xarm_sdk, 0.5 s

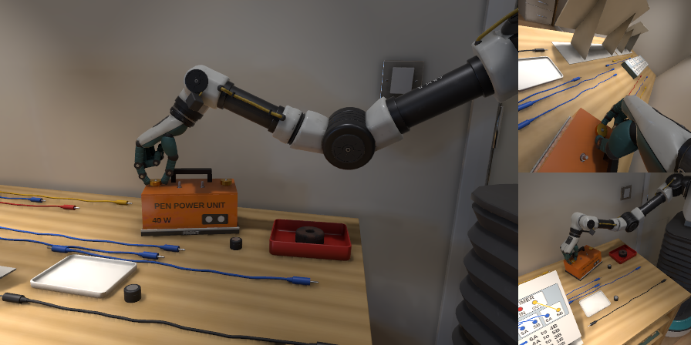R 637 -462 926, 0 0 -100, 100 -2 0, 10, tips 15 30 123, 15 66 125, 6 43 68, -10 40 60, -21 40 55. Base. Camera 540 362 1138, -15 -96 -23, -99 14 3
arm.set_servo_cartesian([637.2, -461.7, 926.3, 179.8, 0.0, 88.9])
arm.set_gripper_position(85)
arm.move_thumb(14.7, 30.0, 123.4)
arm.move_index(15.2, 65.9, 125.0)
arm.move_middle(6.2, 43.4, 67.9)
arm.move_ring(-9.6, 40.0, 60.2)
arm.move_little(-21.0, 39.7, 54.7)
base.move(0.0, 0.0, 0.0)

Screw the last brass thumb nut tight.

arm.set_servo_cartesian([637.5, -461.2, 926.4, 180.0, -0.4, 30.4])
arm.set_gripper_position(0)
arm.move_thumb(16.7, 44.0, 120.4)
arm.move_index(17.2, 50.9, 121.0)
arm.move_middle(6.3, 44.4, 62.9)
arm.move_ring(-10.5, 41.3, 56.1)
arm.move_little(-21.2, 41.5, 50.7)
base.move(-0.1, -0.1, 0.0)
